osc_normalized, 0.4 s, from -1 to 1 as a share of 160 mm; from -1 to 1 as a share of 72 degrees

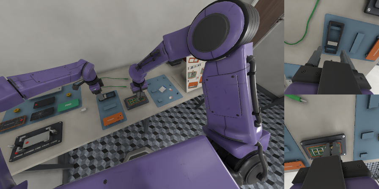R 479 -112 883, 0 0 -100, 12 -99 0, 9. L 550 133 903, 0 -1 -100, -99 -12 0, 62. Base. Head -17 54. Camera 120 -21 1411, 56 -17 -81, -29 -96 0

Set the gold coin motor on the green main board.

[0.002, 0.000, -0.002, 0.000, 0.000, 0.000, 0.72, 0.000, 0.000, 0.000, 0.000, 0.000, 0.000, -0.33, 0.000, 0.000, 0.000, 0.000, 0.000]
